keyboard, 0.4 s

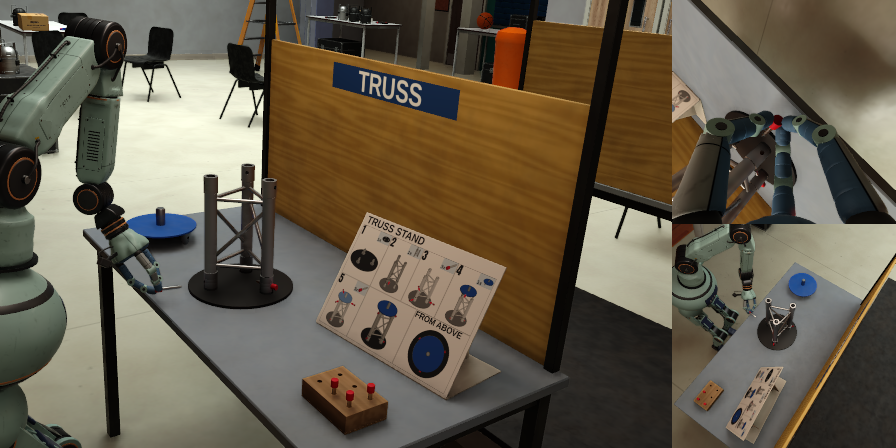R -387 721 1536, 56 82 -11, -49 44 75, 6, tips 0 -22 146, 5 2 147, -5 2 147. Base. Camera 1484, 2 33 94, 100 -6 0

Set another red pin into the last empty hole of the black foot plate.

> d15 f5 w40 i6 e4 z6
